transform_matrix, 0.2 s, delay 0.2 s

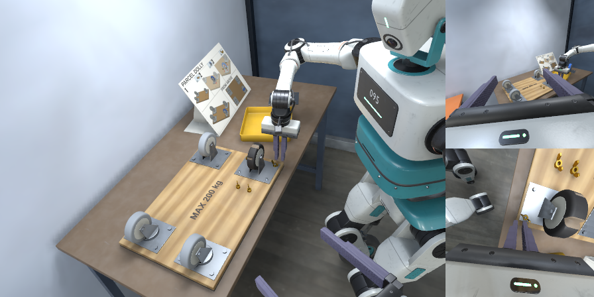R 350 -235 65, 4 -3 -100, 89 -46 5, 13. L 460 406 427, 46 -89 -7, -89 -46 3, 128. Base. Camera 536 686 919, 2 -77 -64, -98 10 -15
right matrix: 0.461 0.886 0.044 0.350 0.887 -0.461 -0.028 -0.235 -0.004 0.052 -0.999 0.065; gripper: 0.013
left matrix: 0.059 -0.886 0.459 0.460 -0.048 -0.462 -0.886 0.406 0.997 0.030 -0.070 0.427; gripper: 0.128
base: 0.000 0.000 0.000

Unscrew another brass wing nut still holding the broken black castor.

right matrix: 0.570 0.820 0.052 0.348 0.821 -0.569 -0.032 -0.236 0.004 0.061 -0.998 0.065
left matrix: 0.059 -0.886 0.459 0.461 -0.048 -0.462 -0.885 0.406 0.997 0.030 -0.070 0.427
